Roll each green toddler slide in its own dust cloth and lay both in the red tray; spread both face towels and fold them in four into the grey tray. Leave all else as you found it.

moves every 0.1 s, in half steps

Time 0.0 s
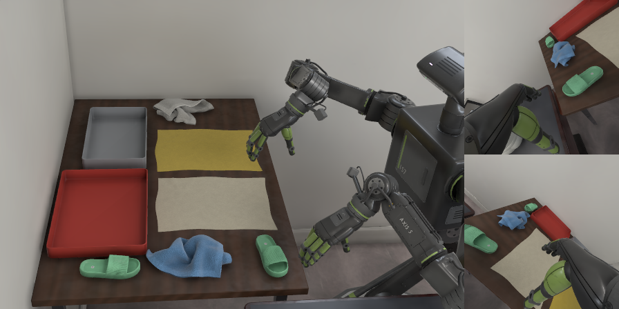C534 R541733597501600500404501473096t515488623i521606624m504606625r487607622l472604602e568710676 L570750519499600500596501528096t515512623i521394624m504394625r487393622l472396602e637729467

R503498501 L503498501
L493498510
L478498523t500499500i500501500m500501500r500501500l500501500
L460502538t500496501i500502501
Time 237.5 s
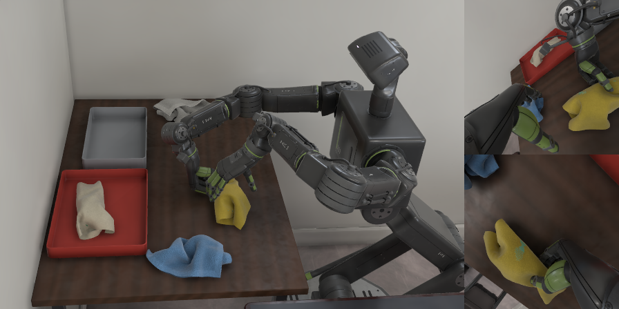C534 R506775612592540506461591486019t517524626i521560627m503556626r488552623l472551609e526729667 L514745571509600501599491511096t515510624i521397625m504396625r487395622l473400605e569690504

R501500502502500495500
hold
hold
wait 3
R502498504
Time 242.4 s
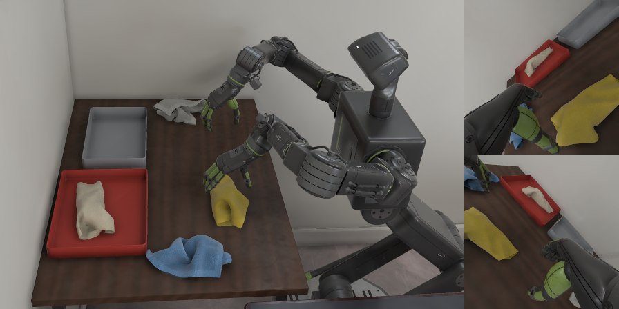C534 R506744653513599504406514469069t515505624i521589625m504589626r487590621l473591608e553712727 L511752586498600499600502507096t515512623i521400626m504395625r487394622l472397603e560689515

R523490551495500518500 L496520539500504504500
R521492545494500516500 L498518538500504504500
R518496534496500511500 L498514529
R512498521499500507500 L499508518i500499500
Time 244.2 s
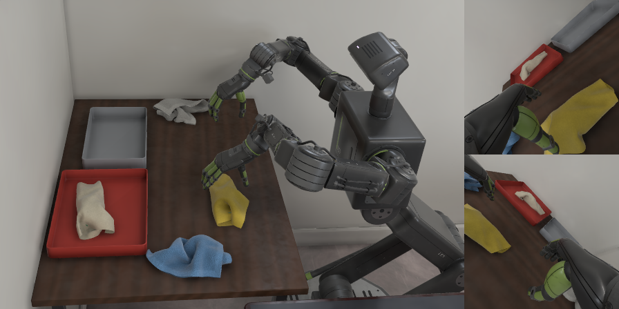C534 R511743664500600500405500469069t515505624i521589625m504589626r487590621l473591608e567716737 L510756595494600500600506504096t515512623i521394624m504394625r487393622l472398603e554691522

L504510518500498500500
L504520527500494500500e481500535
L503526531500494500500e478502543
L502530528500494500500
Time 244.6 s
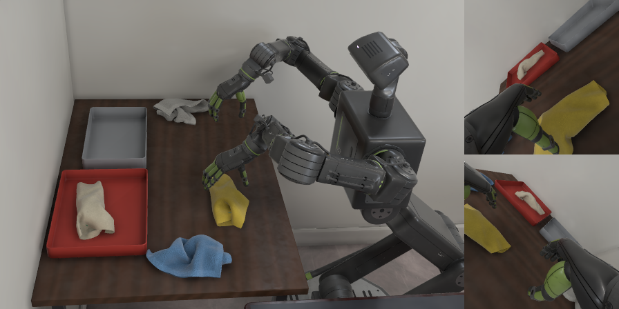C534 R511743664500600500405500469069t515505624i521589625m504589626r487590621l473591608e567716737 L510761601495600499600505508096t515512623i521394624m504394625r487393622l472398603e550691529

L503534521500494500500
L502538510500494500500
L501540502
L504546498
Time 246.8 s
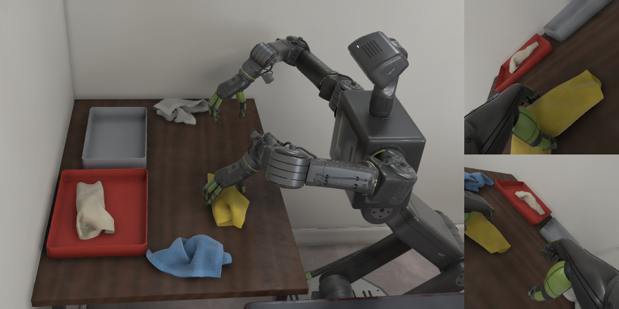C534 R511743664500600500405500469069t515505624i521589625m504589626r487590621l473591608e567716737 L510777603495600499599505511086t515505624i521405627m504402625r488401622l472401605e544700535

Lt500491501i500495499m500502500
Lt500501500i500498499m500499500r500499500l500499500
Lt500498500i500498499m500504500r500504500l500508503
Lt500498500i500501499m500505500r500505500l500514503
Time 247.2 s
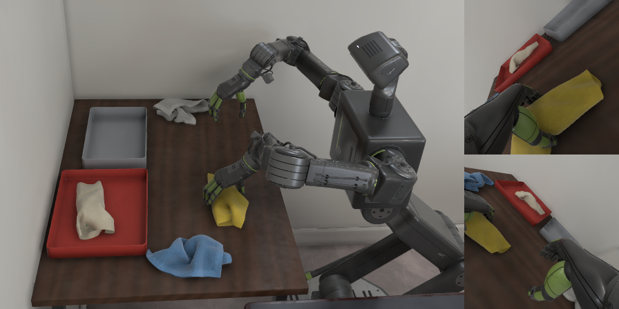C534 R511743664500600500405500469069t515505624i521589625m504589626r487590621l473591608e567716737 L510777603495600499599505511084t515501625i521402626m504403625r488403622l472404606e544700535

Lt500497500i500502499l500502501
Lt500497500m500505500r500505500l500506501
Lt500497500i500504500m500505500r500505500l500506500
Li500505500m500505500r500505500l500507500
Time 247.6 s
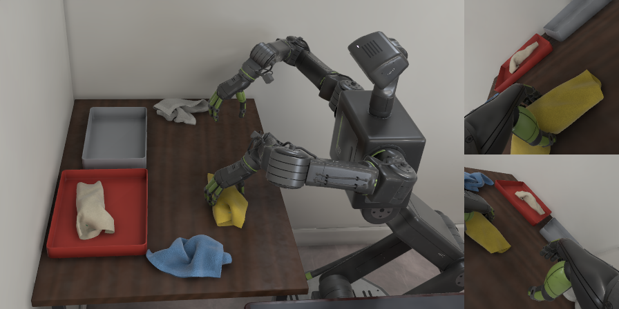C534 R511743664500600500405500469069t515505624i521589625m504589626r487590621l473591608e567716737 L510777603495600499599505511074t515497625i521405625m504410625r488411622l472416609e544700535

Lt500497500m500505500r500505500l500504500
Li500504500m500505500r500505500l500506500
Lt500497500i500505500m500505500r500505500
Lm500505500r500505500l500505500
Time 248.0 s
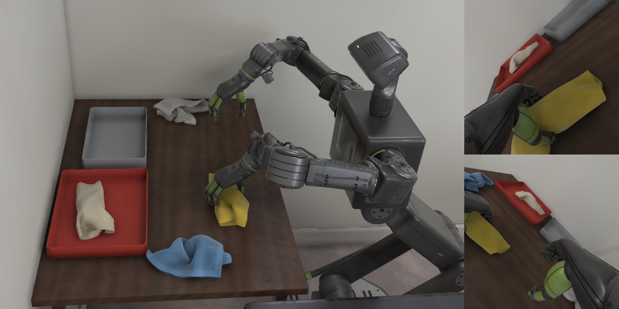C534 R511743664500600500405500469069t515505624i521589625m504589626r487590621l473591608e567716737 L510777603495600499599505511066t515494625i521411625m504416625r488417622l472423609e544700535

Lt500497500i500504500m500505500r500505500l500505500
Lt500497500i500505500m500505500r500505500l500505500
Lt500497500m500505500r500505500l500505500
Lt500496500i500505500m500506500r500501500l500505500
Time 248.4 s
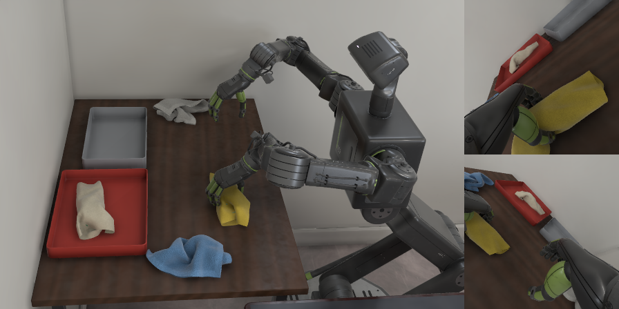C534 R511743664500600500405500469069t515505624i521589625m504589626r487590621l473591608e567716737 L510777603495600499599505511060t515493625i521416625m504420626r488421622l472428609e544700535

Li500505500r500499500l500505500
Lt499500500i500505500m500506500l500505500
Li500505500m500502499l501505500
Lt499500500i500505500l501505500
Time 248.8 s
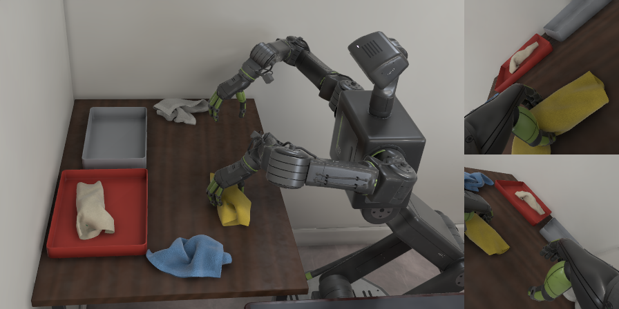C534 R511743664500600500405500469069t515505624i521589625m504589626r487590621l473591608e567716737 L510777603495600499599505511058t515496625i521423626m504423626r488421622l472435609e544700535

Lt500499500i500505500l501505500
Lt500499500i500506500l501500500
Lt499499500
Li500507500
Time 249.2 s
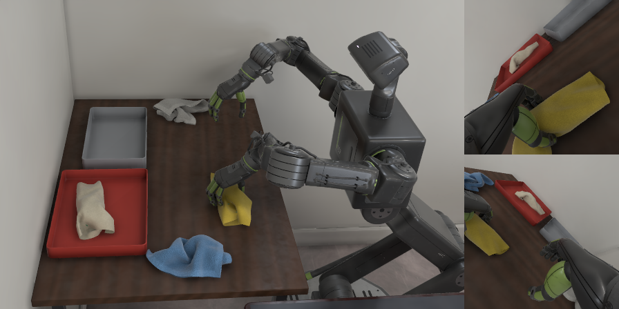C534 R511743664500600500405500469069t515505624i521589625m504589626r487590621l473591608e567716737 L510777603495600499599505511059t515499624i521426626m504423625r488421622l473436609e544700535

Li500507499
Lt500498500i500508499
Lt500493501i500505499m500501500r500501500l500494500
Lt501487501i500507499m500503500
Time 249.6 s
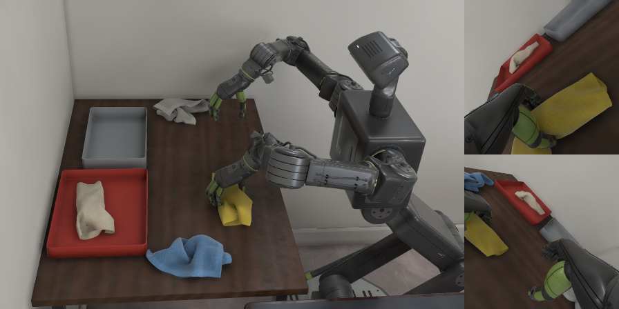C534 R511743664500600500405500469069t515505624i521589625m504589626r487590621l473591608e567716737 L510777603495600499599505511060t514501624i521428626m504423625r488421622l473434609e544700535

Lt501481500i500510497m500504499r500502500
hold
Lt501482500r500502500l500501500
Li499513498r500502500l500501500
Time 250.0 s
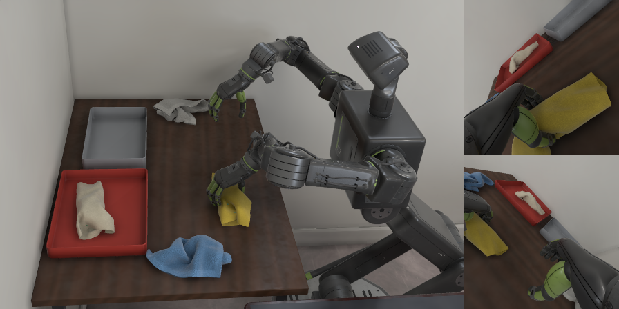C534 R511743664500600500405500469069t515505624i521589625m504589626r487590621l473591608e567716737 L510777603495600499599505511057t514498624i521426626m504425625r488423622l473430609e544700535

hold
Lr500502499
L501490497501500502500m500503500r500502499
L501480497r500502500l500501500
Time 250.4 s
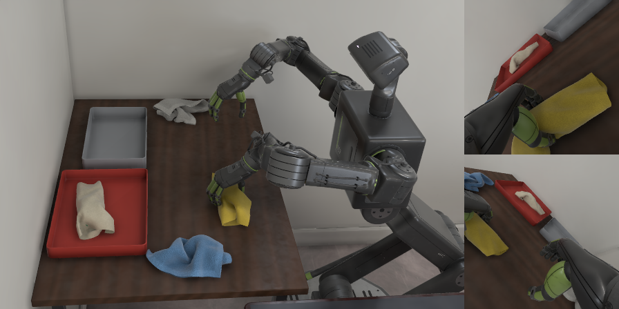C534 R511743664500600500405500469069t515505624i521589625m504589626r487590621l473591608e567716737 L510777603495600499599505511057t514498624i521426626m504425625r488425621l473431609e544700535

L499466498499500503500
L497458499499500503500
L495456498500500504500r500502500
L492458497500500504500
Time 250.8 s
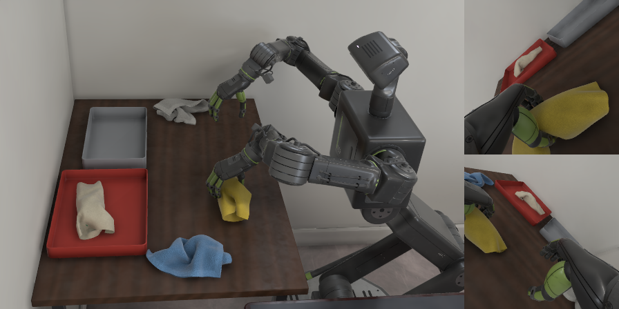C534 R511743664500600500405500469069t515505624i521589625m504589626r487590621l473591608e567716737 L509770603493600499599507511057t514498624i521426626m504425625r488426622l473432609e546696534

L489460496500500504500e511476499
L485462496500500504500m500503499
L480462496500500504500
L478464495501500506500
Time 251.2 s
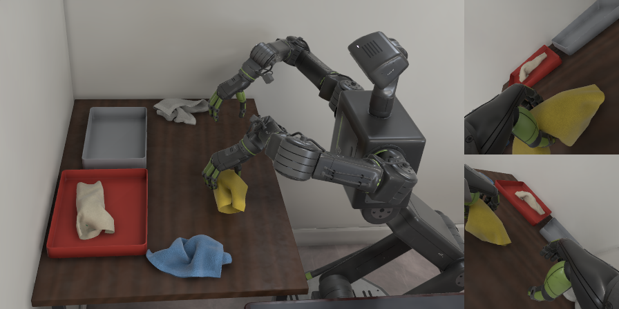C534 R511743664500600500405500469069t515505624i521589625m504589626r487590621l473591608e567716737 L505761603489599499599511511057t514498624i521426626m504425625r488426622l473432609e548692533

L475464494499500507500
L472466493498500505500
L468468493500500504500
L465470492501500506500
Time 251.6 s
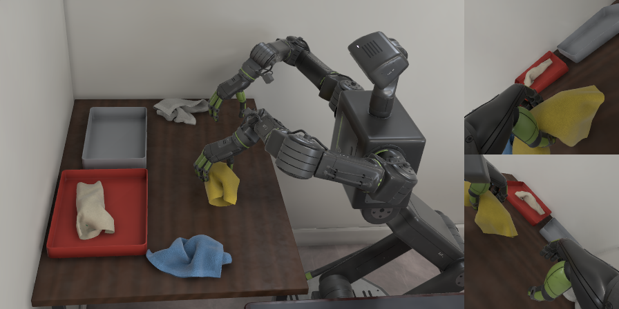C534 R511743664500600500405500469069t515505624i521589625m504589626r487590621l473591608e567716737 L499754602485599498598515511057t514498624i521426626m504425625r488426622l473432609e549690532

L470476492e504492500
L477482493500500504500
L489490496r500502500
hold
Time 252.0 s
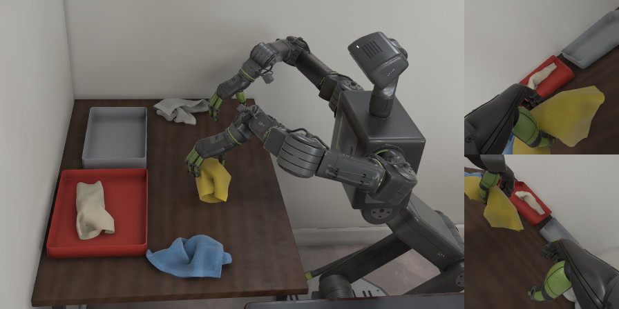C534 R511743664500600500405500469069t515505624i521589625m504589626r487590621l473591608e567716737 L493750600483598498598518511057t514498624i521426626m504425625r488426622l473432609e550689532

hold
Lr500503499
B507500500
B521500500
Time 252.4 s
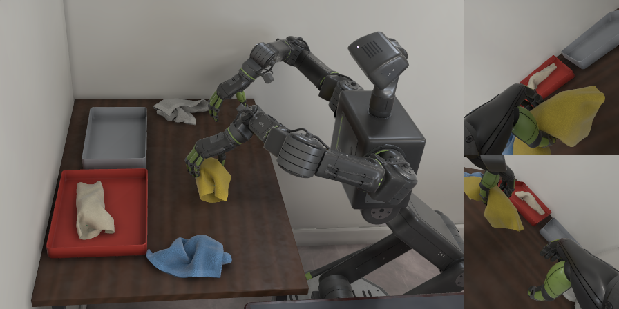C534 R511742664500600500405500469069t515505624i521589625m504589626r487590621l473591608e566716737 L493750600482598498598518511057t514498624i521426626m504425625r487427621l473432609e549689532

L495500498r500502500 B535500500
B544499499
B546499499
B541500500
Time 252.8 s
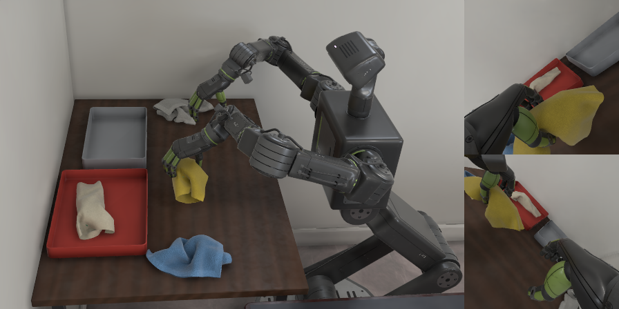C534 R492743662500600500405500469070t515505624i521589625m504589626r487590621l473591608e549716735 L474751599483598498598517511057t514498624i521426626m504425625r487427622l473432609e531689531

B530500500
B514500500
hold
hold
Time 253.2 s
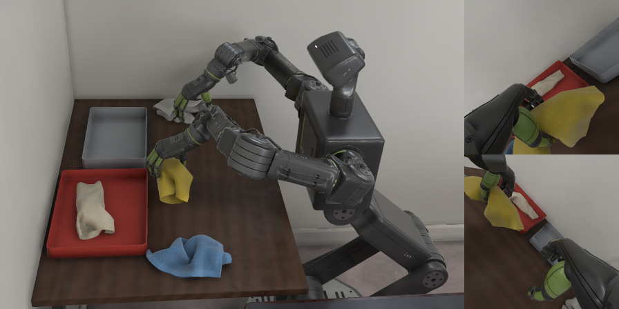C534 R484743661500600500405500469070t515505624i521589625m504589626r487590621l473591608e542716735 L466750598483598498598518511057t514498624i521426626m504425625r487427622l473432609e524689530

hold
hold
L494504496
hold
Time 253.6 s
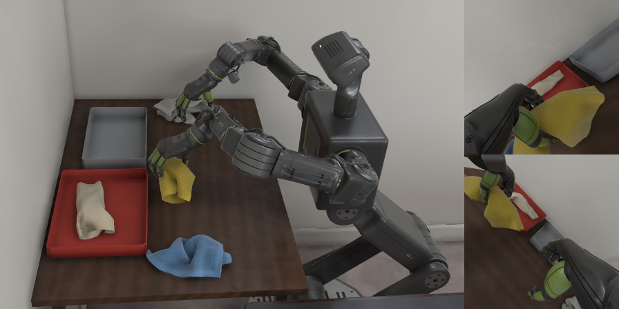C534 R485743661500600500405500469070t515505624i521589625m504589626r487590621l473591608e542716734 L467750598482598498598518511057t514498624i521426626m504425625r487427622l473432609e524689530

hold
hold
L489498496501500502500
L471500494500500504500
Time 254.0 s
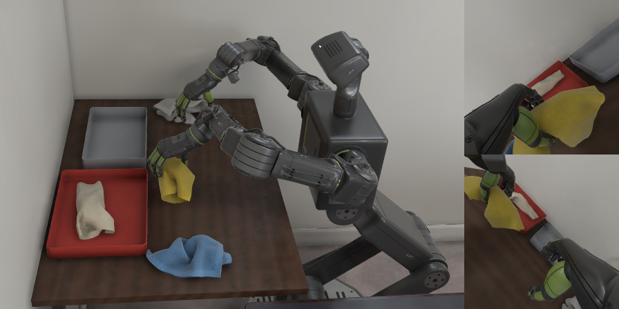C534 R485743661500600500405500469070t515505624i521589625m504589626r487590621l473591608e542716734 L466750598482598498598518511057t514498624i521426626m504425625r487427622l473432609e523689530

L452502491499500507500
L442502489500500509500
L438502489500500509500e490514511
L437502487500500509500e489514514
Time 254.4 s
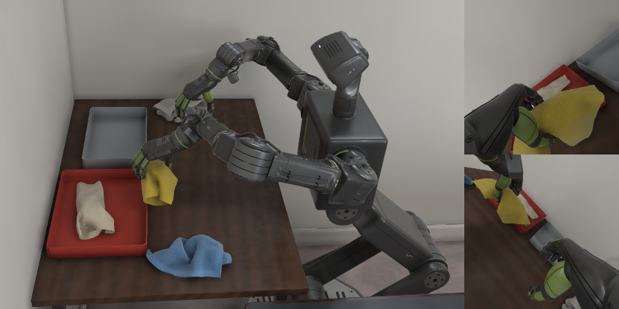C534 R485743661500600500405500469070t515505624i521589625m504589626r487590621l473591608e542716734 L453751596477597497597523511057t514498624i521426626m504425625r487427622l473432609e521693531

L437500487499500512500e487518515
L437502487499500512500e487520515
R501498497 L438502489501500511500e486522517
L436500490501500511500e486524517
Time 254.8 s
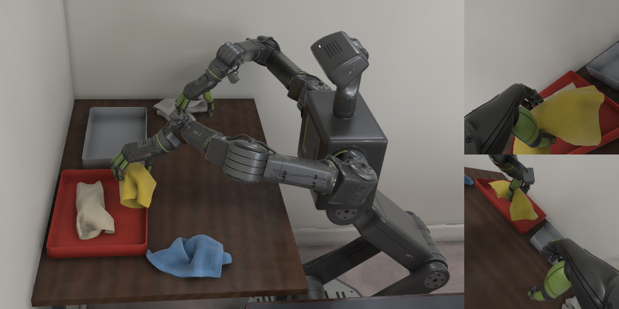C534 R485743661500600500405500469070t515505624i521589625m504589626r487590621l473591608e541716734 L439752594470595497595530510057t514498624i521426626m504425625r487427622l473432609e519697534

L437502487500500509500e485524520
L440502488500500509500e487522524
L452500491500500509500
L466500494499500507500
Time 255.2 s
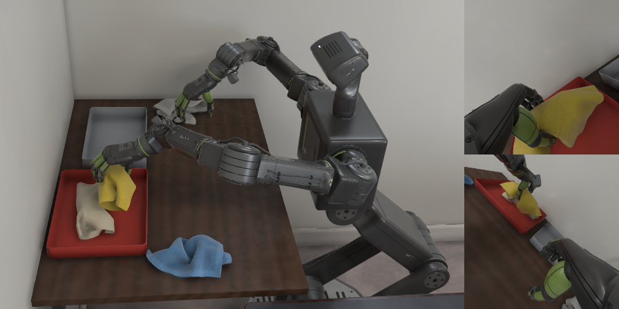C534 R485743661500600500405500469070t515505624i521589625m504589626r487590621l473591608e541716734 L426753592465594496593535510057t514498624i521426626m504425625r487427622l473432609e516702539

L482496495
hold
L504498498501500502500
L504498498
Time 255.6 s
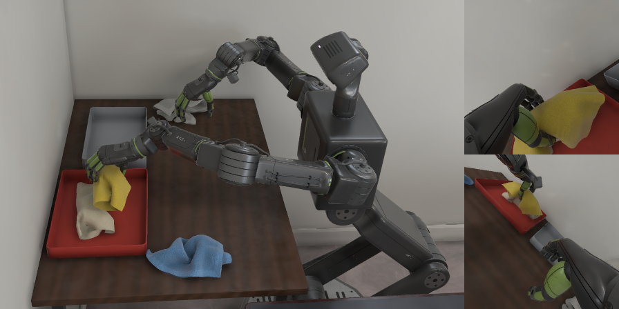C534 R485743661500600500405500469070t515505624i521589625m504589626r487590621l473591608e541716734 L423753592463593496592538510057t514498624i521426626m504425625r487427622l473432609e515703540

hold
hold
hold
hold
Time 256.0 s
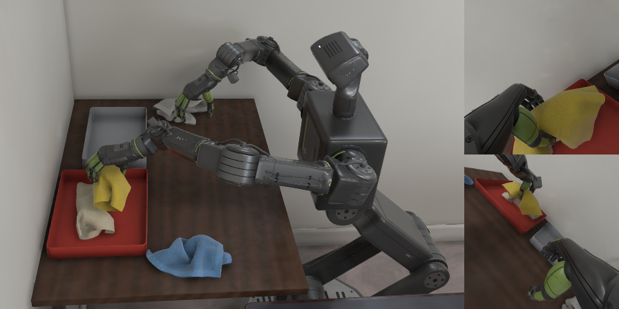C534 R485743661500600500405500469070t515505624i521589625m504589626r487590621l473591608e541716734 L423753592462593496592538510057t514498624i521426626m504425625r487427622l473432609e515703540

hold
hold
hold
hold
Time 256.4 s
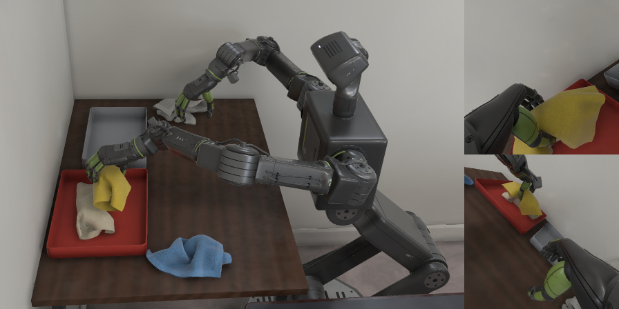C534 R485743661500600500405500469070t515505624i521589625m504589626r487590621l473591608e541716734 L423753592462593496592538510057t514498624i521426626m504425625r487427622l473432609e515703540

hold
hold
hold
hold
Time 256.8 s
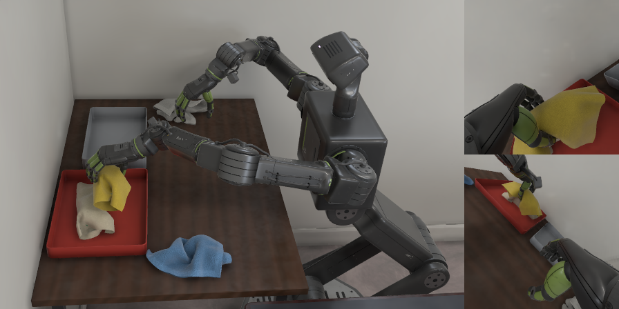C534 R485743661500600500405500469070t515505624i521589625m504589626r487590621l473591608e541716734 L423753592462593496592538510057t514498624i521426626m504425625r487427622l473432609e515703540

L492498497501500502500
L482502495500500504500
L476506496498500505500
L476508496499500507500
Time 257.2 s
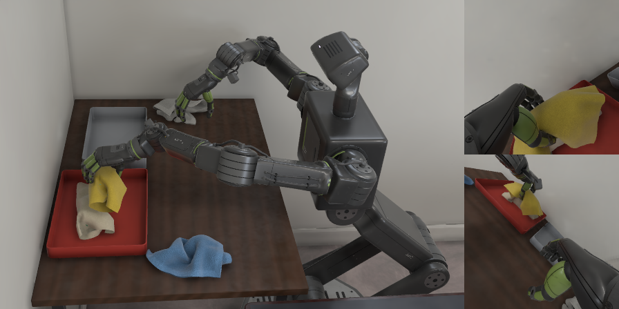C534 R485743661500600500405500469070t515505624i521589625m504589626r487590621l473591608e541716734 L419754591460592495591540510057t514498624i521426626m504425625r487427622l473432609e515705541

L483512497499500507500
L492516497501500506500
L504520498501500502500
L512526497501500497500
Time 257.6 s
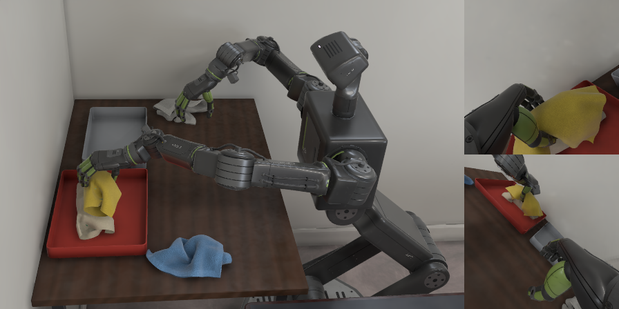C534 R485743661500600500405500469070t515505624i521589625m504589626r487590621l473591608e541716734 L416757591457590495590543510057t514498624i521426626m504425625r487427622l473432609e514708542

L515526500501500493500e498506501
L518522501500500491500e499500503
L523516503502500490500e500496500
L527514501501500488500e502498495
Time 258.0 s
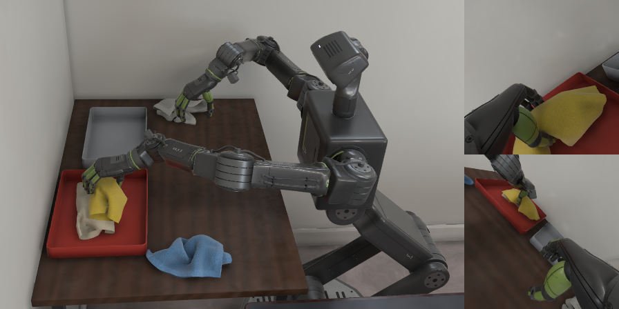C534 R485743661500600500405500469070t515505624i521589625m504589626r487590621l473591608e541716734 L420763591463593496592537510057t514498624i521426626m504425625r487427622l473432609e514709542

L527512501500500487500
L527512501502500486500
L525514502503500488500
L524516500502500486500
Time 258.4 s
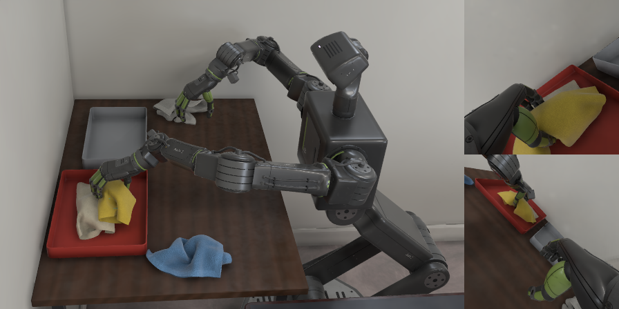C534 R485743661500600500405500469070t515505624i521589625m504589626r487590621l473591608e541716734 L426767592472596497595528511057t514498624i521426626m504425625r487427622l473432609e514709540

L522520499501500484500
L518520501501500484500
L516522501501500484500
L516522501502500486500
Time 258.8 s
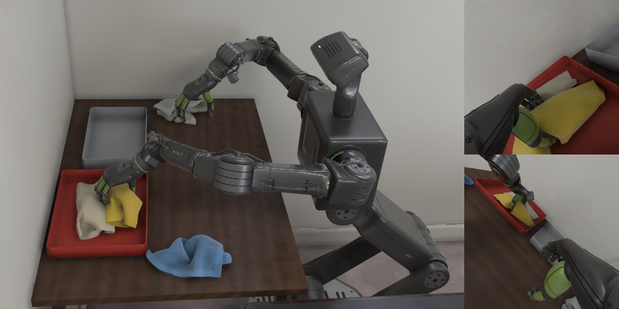C534 R485743661500600500405500469070t515505624i521589625m504589626r487590621l473591608e541716734 L430772592484599498598516511057t514498624i521426626m504425625r487427622l473432609e514711540

L513520500503500488500
L508512498502500490500
L504504498
L504500498
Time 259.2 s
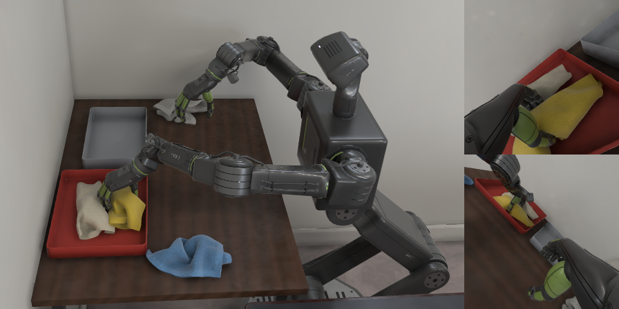C534 R485743661500600500405500469070t515505624i521589625m504589626r487590621l473591608e541716734 L432775593491600499599509511057t514498624i521426626m504425625r487427622l473432609e513712541

hold
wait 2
Ll500499500
Lt501485500i500506499m500499500r500498500l500494500
L504498498t501491500i500495499m500493500r500493500l500486501
